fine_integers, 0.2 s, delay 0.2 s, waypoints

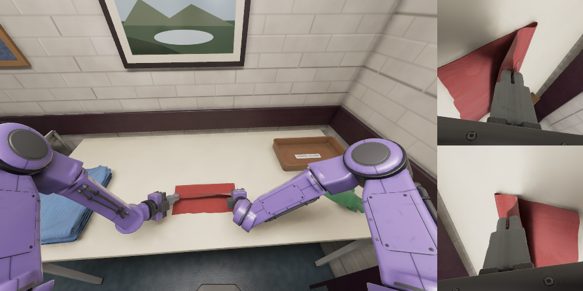R 489 -70 61, 72 9 -68, -68 -5 -73, 2. L 479 193 53, 66 -45 -59, 68 4 73, 2. Base. Head 0 43. Camera 133 0 692, 73 0 -68, 0 -100 0
48915,-7003,6117,-17915,16480,-6862,181,47932,19290,5275,16981,14345,2979,173,0,0,0,11,7523

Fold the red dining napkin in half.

45863,-7210,3913,-16873,15445,-7954,0,45037,19193,3128,16431,13265,4330,9,0,0,11,-19,7533
